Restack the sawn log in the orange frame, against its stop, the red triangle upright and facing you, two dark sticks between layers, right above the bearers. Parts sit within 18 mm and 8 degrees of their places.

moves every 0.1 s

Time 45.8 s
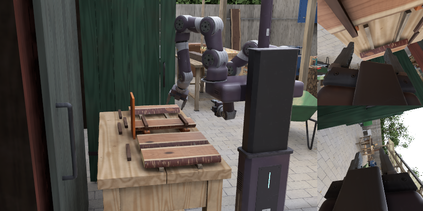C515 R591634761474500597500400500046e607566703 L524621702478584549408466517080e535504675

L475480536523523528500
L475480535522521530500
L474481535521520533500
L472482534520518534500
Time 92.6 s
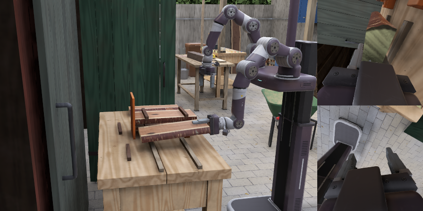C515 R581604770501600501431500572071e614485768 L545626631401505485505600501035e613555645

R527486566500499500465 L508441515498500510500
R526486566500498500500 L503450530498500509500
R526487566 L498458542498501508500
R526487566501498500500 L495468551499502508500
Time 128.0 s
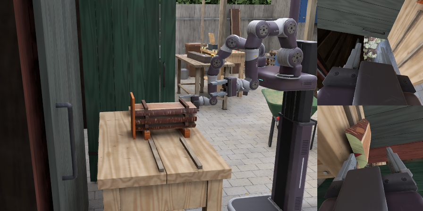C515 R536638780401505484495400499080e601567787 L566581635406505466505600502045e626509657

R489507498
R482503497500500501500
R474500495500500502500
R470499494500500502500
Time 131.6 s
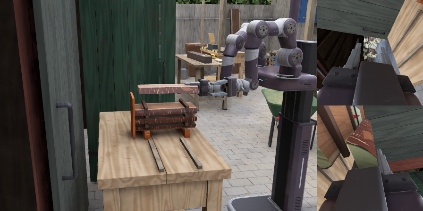C515 R539593702401498486503400500034e615530724 L566581634406505466505600502045e626509657

R515493451498497506500
R512497462
R509500474
R505500488
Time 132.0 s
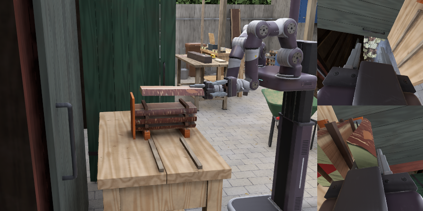C515 R544593682401495485505400501034e620533715 L566581634406505466505600502045e626509657

R503498497
hold
R501496502499501505500
hold
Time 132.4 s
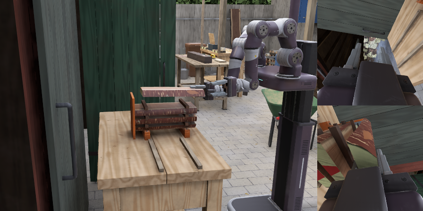C515 R544593681401495484505400501034e621534715 L566581634406505466505600502045e626509657

R501496501499500505500
R501495501
hold
hold
hold
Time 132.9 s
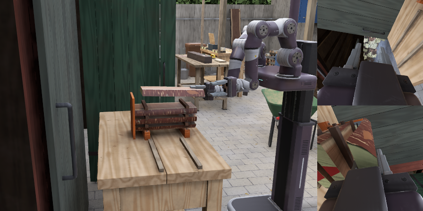C515 R544593681401494484506400501034e621535715 L566581634406505466505600502045e626509657

R501495502499500505500
R501494503
hold
hold
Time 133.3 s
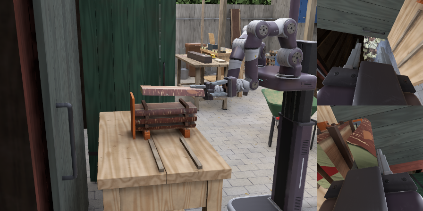C515 R544593681401493484507400501034e620535715 L566581634406505466505600502045e626509657

hold
hold
R501503503499500503500
R500511505500501501500
R499518506500501500500
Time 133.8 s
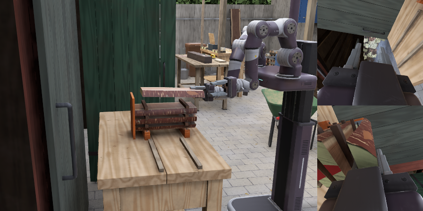C515 R544594682401494484506400501034e620537715 L566581634406505466505600502045e626509657

R499519504500500500500
R501518503
R502513502500500501500
R502506502
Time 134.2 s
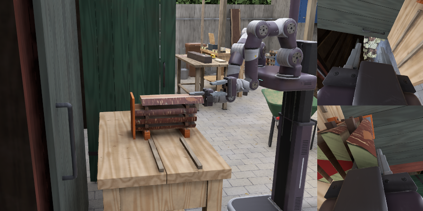C515 R543603683401499485501400500034e619542714 L566581634406505466505600502045e626509657

R502502501500500499512
R502498501
R502498502
R501498502
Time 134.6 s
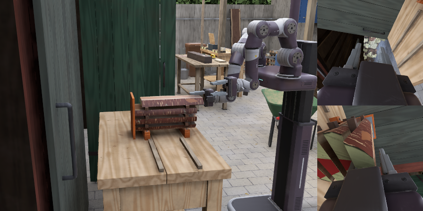C515 R544604683401500485500400500046e619541714 L566581634406505466505600502045e626509657

hold
hold
hold
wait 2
R501500501
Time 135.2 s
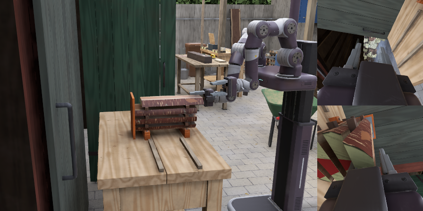C515 R544604683401500485500400500046e619541714 L566581634406505466505600502045e626509657

R500501501
hold
hold
hold
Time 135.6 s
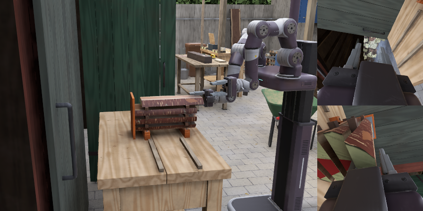C515 R543605683401500485500400500046e619542714 L566581634406505466505600502045e626509657

R517498504
R532498507499499500500
R539498509
R537499508500499501500
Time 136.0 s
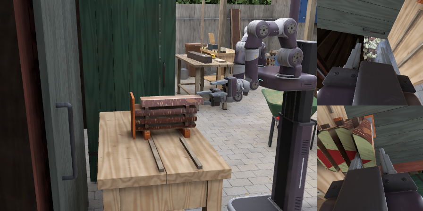C515 R556604685401500484500400500046e624539713 L566581634406505466505600502045e626509657

R527499506500499501500
R515497504
R507488502
R502479500
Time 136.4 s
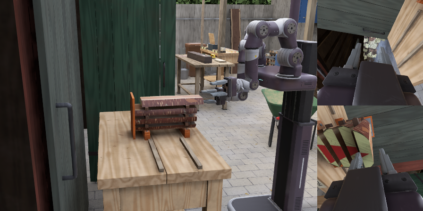C515 R562603685401500483500400500046e629537712 L566581634406505466505600502045e626509657

R496482500
R488492500
R480498498
R476499497
